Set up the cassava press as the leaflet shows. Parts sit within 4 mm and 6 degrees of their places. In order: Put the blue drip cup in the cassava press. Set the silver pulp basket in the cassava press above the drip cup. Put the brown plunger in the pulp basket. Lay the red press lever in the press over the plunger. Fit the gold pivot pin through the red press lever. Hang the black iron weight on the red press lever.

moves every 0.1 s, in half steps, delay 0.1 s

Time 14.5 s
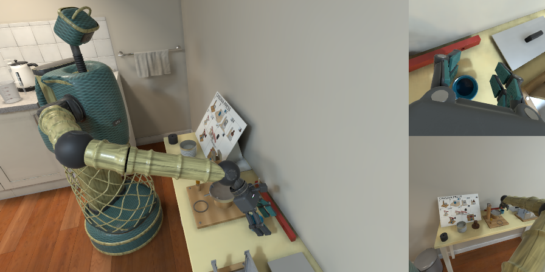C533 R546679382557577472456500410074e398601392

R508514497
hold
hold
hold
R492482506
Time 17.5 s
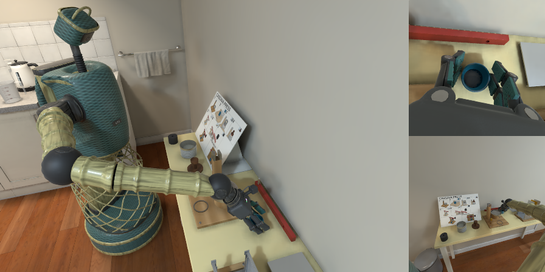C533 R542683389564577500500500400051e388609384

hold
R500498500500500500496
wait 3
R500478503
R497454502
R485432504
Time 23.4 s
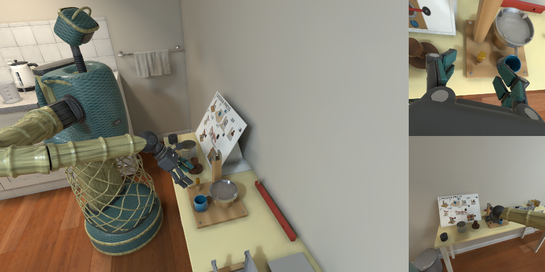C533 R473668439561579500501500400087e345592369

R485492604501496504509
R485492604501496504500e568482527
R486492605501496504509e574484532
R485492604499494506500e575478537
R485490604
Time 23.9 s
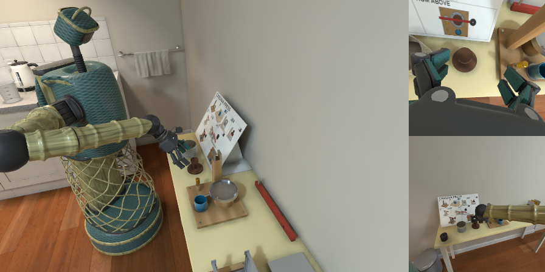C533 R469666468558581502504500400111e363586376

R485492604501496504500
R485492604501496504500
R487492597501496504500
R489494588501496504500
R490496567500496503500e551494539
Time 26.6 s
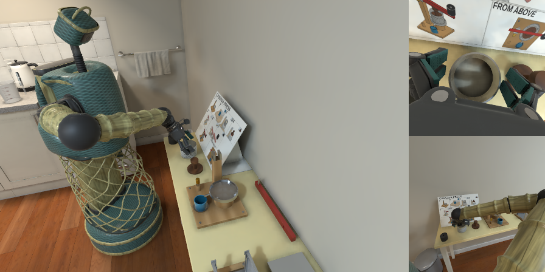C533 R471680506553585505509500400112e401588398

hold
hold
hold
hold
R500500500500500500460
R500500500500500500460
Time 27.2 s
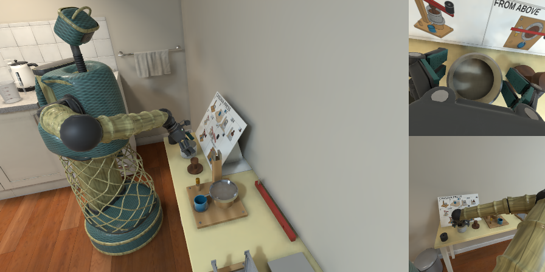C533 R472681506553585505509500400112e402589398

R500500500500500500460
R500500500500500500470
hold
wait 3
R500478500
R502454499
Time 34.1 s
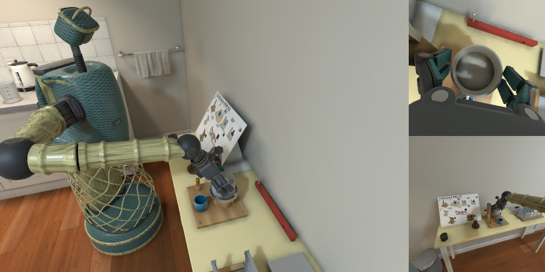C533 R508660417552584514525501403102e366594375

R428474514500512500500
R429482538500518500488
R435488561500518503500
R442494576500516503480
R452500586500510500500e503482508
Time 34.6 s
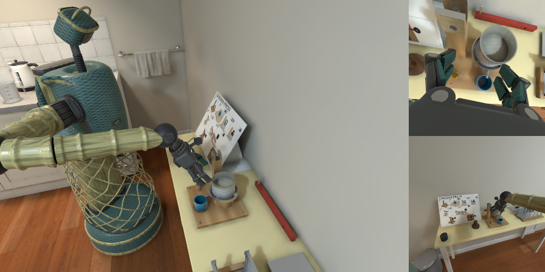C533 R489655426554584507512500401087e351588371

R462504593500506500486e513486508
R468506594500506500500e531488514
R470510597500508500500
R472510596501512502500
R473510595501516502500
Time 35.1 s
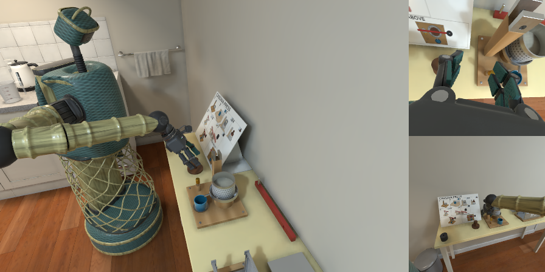C533 R479657451555584502504500400066e356583374

R476510588500518500500
R479510578500516500500
R483508560500512500500
R487506542500510500500
R494502522
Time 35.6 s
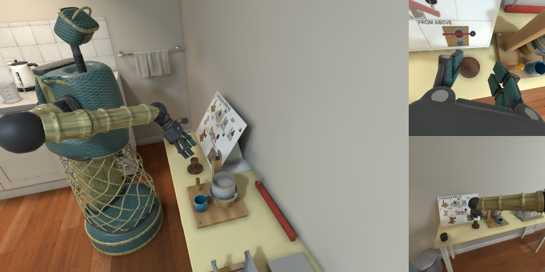C533 R473659472555584494489500401066e371578382

hold
hold
hold
R507514500
R514530499e517524500
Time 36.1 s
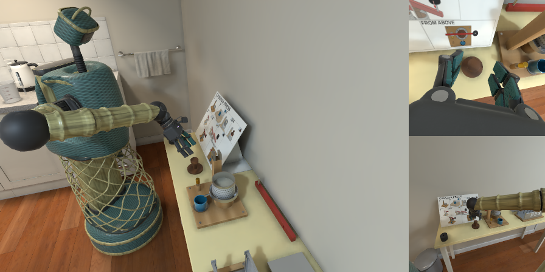C533 R473659473554584493488500401066e374577384

R522544499
R524552499
R523550500
R520544500
R516534498
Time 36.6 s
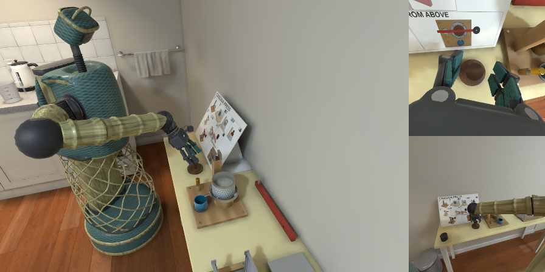C533 R479672473554584493488500401066e380584385

R512524499
R506514501
hold
hold
hold
R500498500500500500460
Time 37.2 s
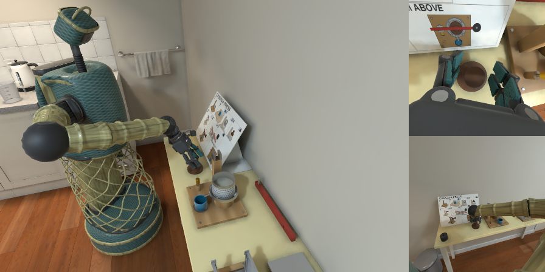C533 R481677473554584493488500401066e383587385

R500500500500500500460
R500500500500500500460
R498500501500500500465
hold
hold
hold
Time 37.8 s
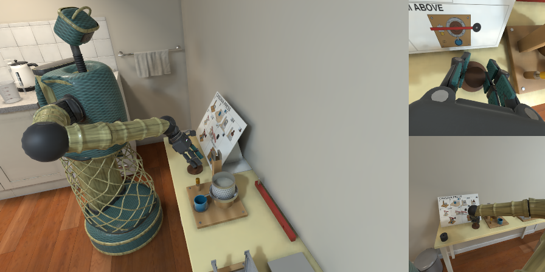C533 R481677473554584493488500401038e383587385

hold
R501476502
R502452499
R500430487500502500500
R501416472500506500500e461462491
R502416449500510500500e449468485
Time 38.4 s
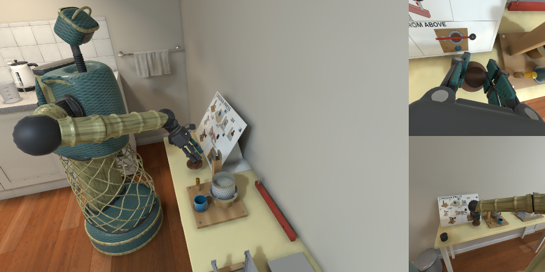C533 R481665471555583493487500401038e380582385

R503424430500514500500e444472482
R506430421500514500500e443478480
R508434417498512501500
R513442413498510501500
R520448410500510500500
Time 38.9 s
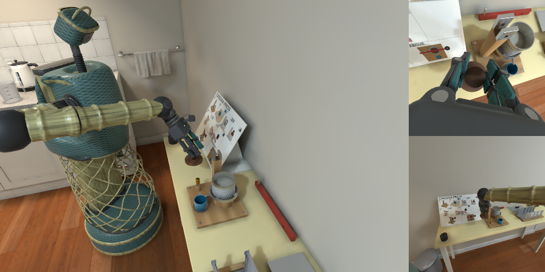C533 R482645450553584487475500403038e365575380

R529460408499508498500
R539468409499506498500
R550480420499508498500
R559488436499510498500e525508506
R553496458497510500500e533508511
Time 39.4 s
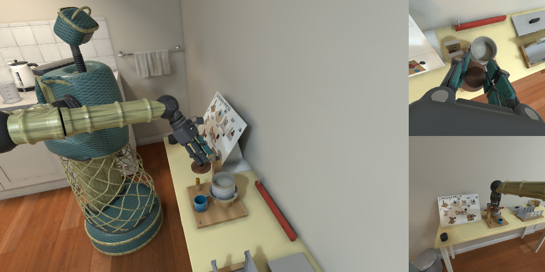C533 R493636426552584483468500405038e358574378

R540500477499508498500
R522500493499504498500
R507498500500502500500
hold
hold
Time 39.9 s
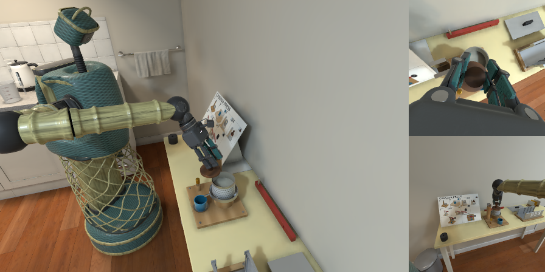C533 R500636421551584480463500407038e364575380

R500500503
hold
R500500503
R500500503
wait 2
R518504494
R535510487
R546514481
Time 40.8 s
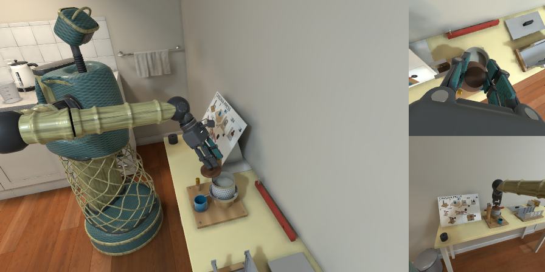C533 R502636421551584480463500407038e365576380

R546514481500502500500
R536512485
R524510489
R511512494
R504518499
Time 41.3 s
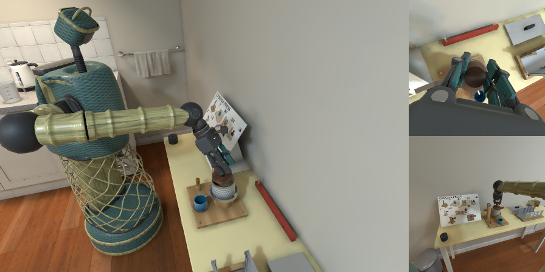C533 R512640416550584480463500407038e372578383

R501524502
R500528503
R500530503
R500526500
R500516500
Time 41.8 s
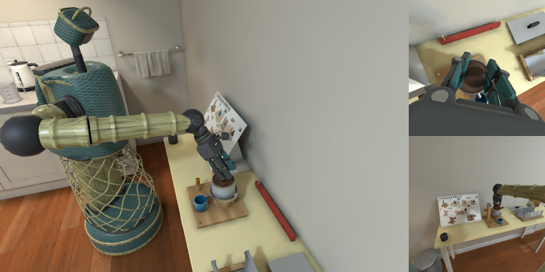C533 R513647416551584480463500407038e374581383

hold
hold
R501502502500500500520
hold
hold
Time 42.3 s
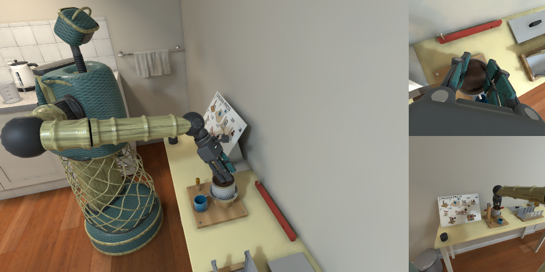C533 R513649416551584480463500407039e374581382

hold
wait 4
R500498500
R499498498
hold
hold
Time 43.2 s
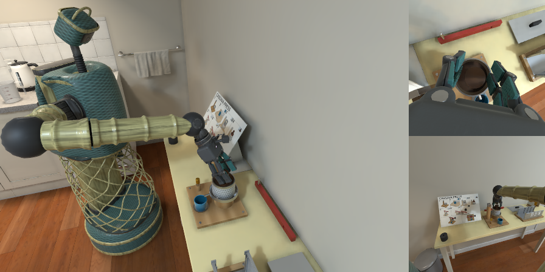C533 R513649416551584480463500407058e374581382

hold
R492482506
R483462508
R477440510500502500500
R482432509500506500500e483476500
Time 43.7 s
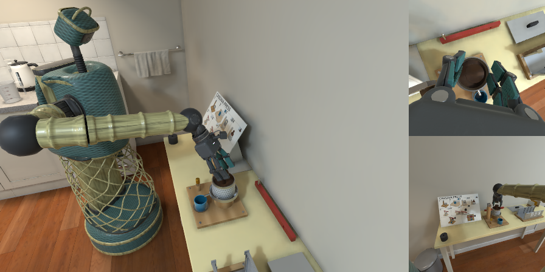C533 R510644417551584480462500407058e372579382

R508442497502514499500
R536458485503522498494
R559480479503528498500
R569494476502532496488
R571512475504534495500
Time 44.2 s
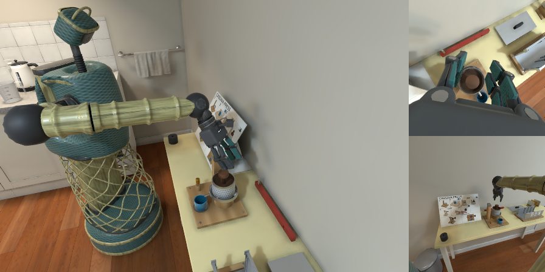C533 R518632414548583472446503416048e377574387

R571528475504534495494
R571544475502534493500
R569558476502534493493
R566566475502534493500
R564572475504532492500
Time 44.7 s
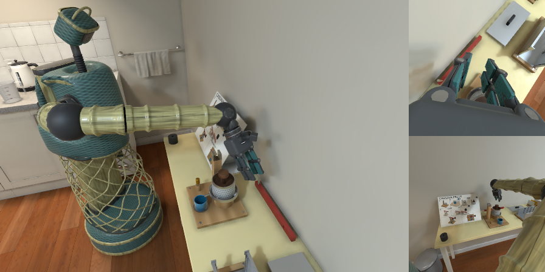C533 R537643406541583461422509438032e396579398

R562576476504532492500
R559576476504534492500
R552572479502532493500
R544566482504528495500
R535552487504520495500
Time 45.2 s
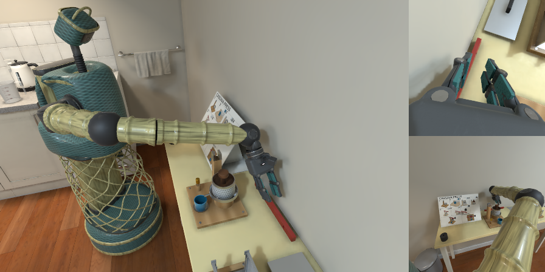C533 R553663399532583454408516465032e415594411

R523538490501514494500
R511518494
hold
hold
hold
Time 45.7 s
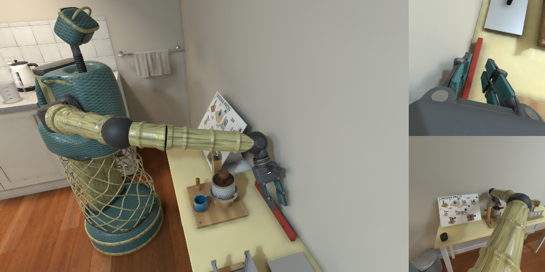C533 R558669397530582452405519474032e422601418

R504514502
R507530502
R509544506
R511546504500502500500
R508542504
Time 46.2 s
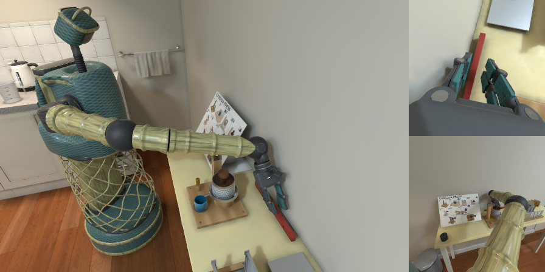C533 R559676398530582452405519474032e424605419

R507532502
R504524502
R503518500
hold
R500502500
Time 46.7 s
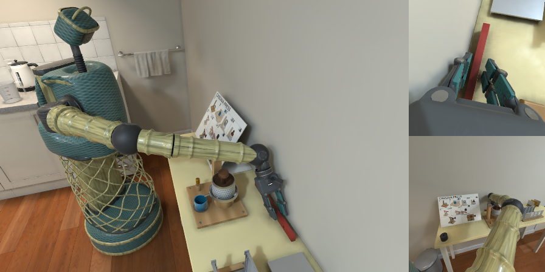C533 R561684399530582452405519475032e426611422

hold
hold
R500500500500500500468
hold
hold
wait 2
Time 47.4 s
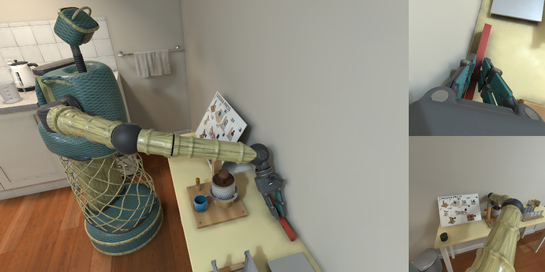C533 R561683399530582451405519475016e426610422

hold
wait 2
R500482500
R500454500500498500500
R497422500500494500500
R491406502500490500500
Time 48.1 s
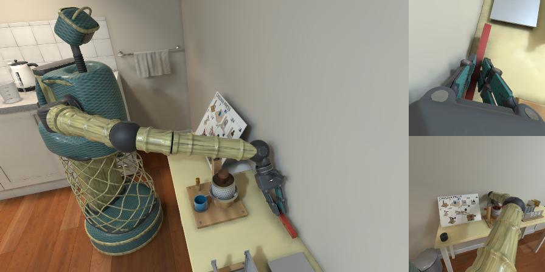C533 R561677398530582452406519473015e426608421

R485402504501480502500
R478406504500470503500
R474414502498464501500
R472424503500462500500
R472434506501462502500
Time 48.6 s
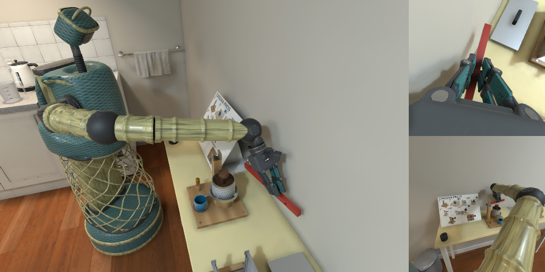C533 R555652399541582459415518450015e415592411

R472442509500462503500
R472450509498462501500e451490454
R472454509498462501500
R470460507498462501500
R472464509498462501500
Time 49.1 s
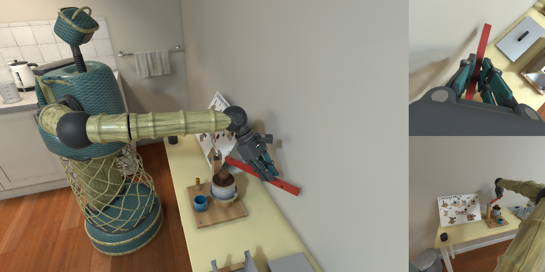C533 R547637401552582475438516423015e400586398

R470470510498462501500
R470474510498462501500
R472478509498462501500
R471482512498462501500
R471486512498462501500
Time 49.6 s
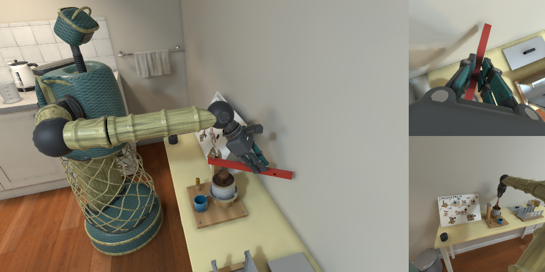C533 R539630404557582493470513406015e389586389

R471486512500462500500
R471490512498462501500
R472492513498462501500
R472492513498462501500
R472494513498462501500
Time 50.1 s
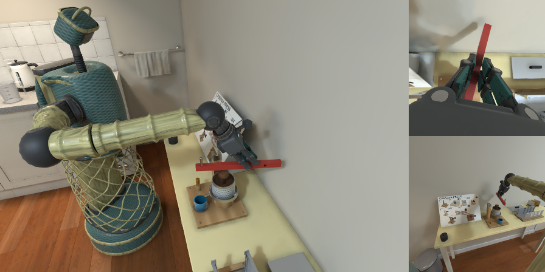C533 R531627407555582512506511401015e381591383

R475496514497462500500
R477496512497462500500
R478496514497462500500
R478496514499464498500
R478498514500464500500
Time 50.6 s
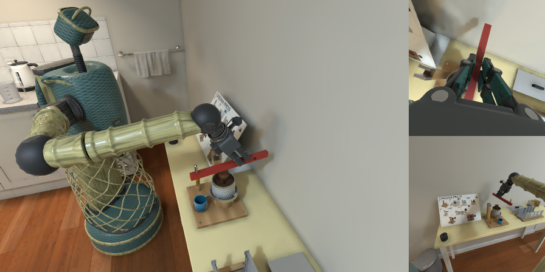C533 R524626411548583529541508409015e378596380

R481498514498462501500
R484500515497462500500
R483500518499462498500
R482498516499462498500
R484500515497462500500
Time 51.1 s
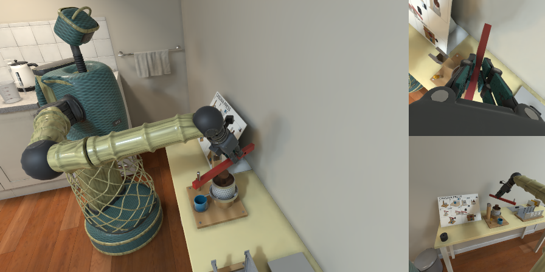C533 R519626415536583544571507430015e380600380

R486502515497464500500
R486502515499464498500
R486500515499462498500
R486502515499462498500
R489504516499462498500
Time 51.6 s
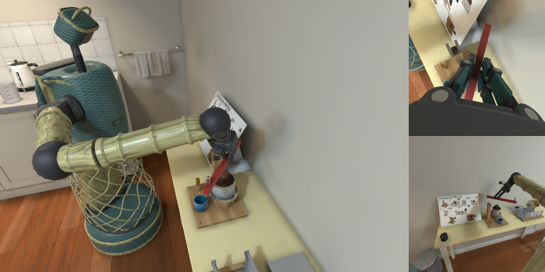C533 R515626419519583553591504460015e385603383

R489502516499462498500
R489502516496462498500
R489504516496464498500
R490504517499464498500
R491504514499462498500
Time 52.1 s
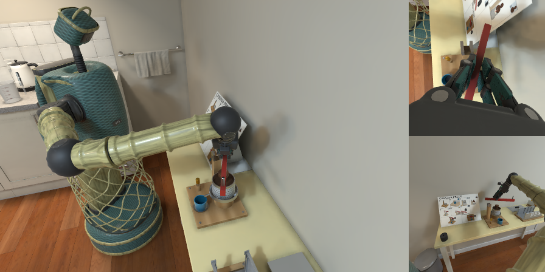C533 R512627423502583555600502494015e392604388

R491504514499464498500
R492504516499468498500
R494502512499476498500
R496502508499482498500
hold
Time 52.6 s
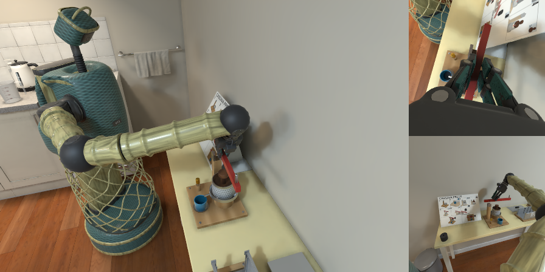C533 R510628426487584553597500524015e399604393

hold
hold
R494510499498498501500
R489522498496496501500
R492526499
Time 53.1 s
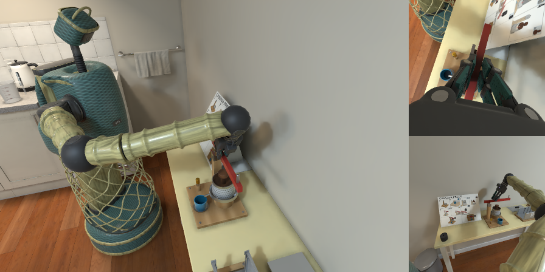C533 R509630426485584552596501527015e400605393

R497522500
R500522503
R500524503
R500524500
R500522500e500520497
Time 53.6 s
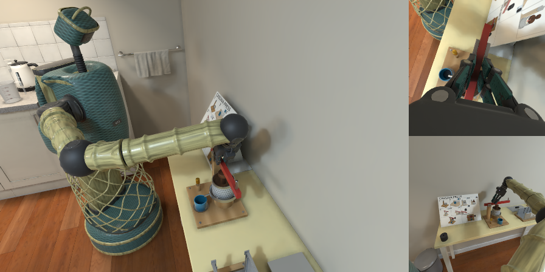C533 R508637426485585551596501528015e398608391

R501514502e499516498
hold
hold
hold
R498502501500500500518
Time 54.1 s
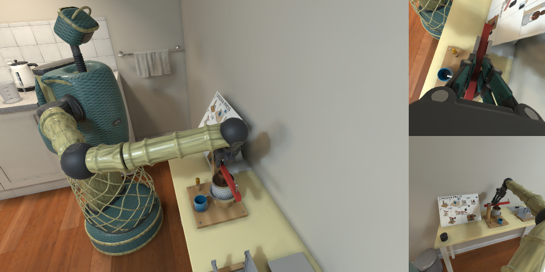C533 R508640426485585551596501528015e398610391

hold
hold
R501498502
hold
hold
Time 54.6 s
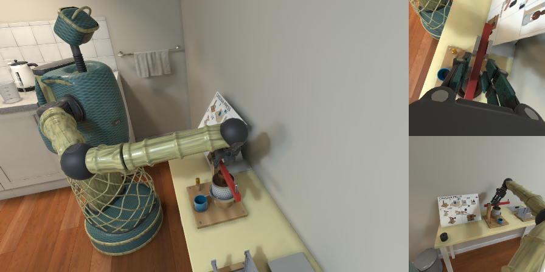C533 R508640426485585551596501528034e398611391

hold
R500478500
R498454501
R495436504494502499500
R488436504490504500500
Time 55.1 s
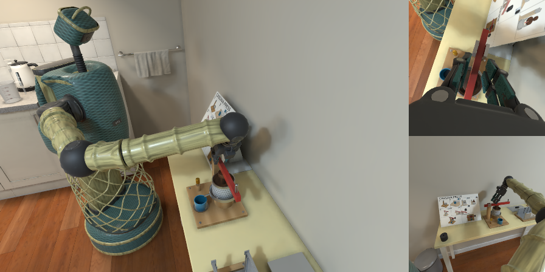C533 R508634426485585551596501527034e398608391

R476452505482510499500
R463476507474516499505
R450494510472520499500
R444512512473524498510
R436538515477528500500
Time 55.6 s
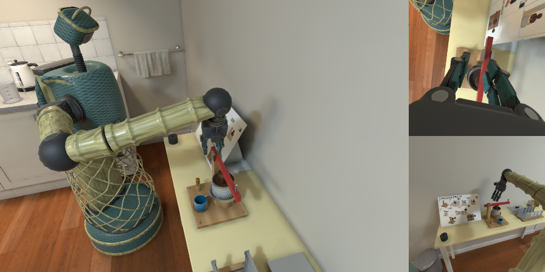C533 R498626428492594533599504513042e390598387

R435562516481530502500
R448582517480528500500
R463594517477528500500e467520479
R479596518477524500500
R491590514477520500500
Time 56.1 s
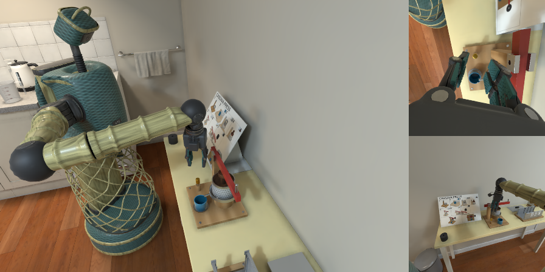C533 R484647432499599513599503485044e375599378

R497568510480514500500
R500546507486508501500
R501522504493504500500
hold
R500500500
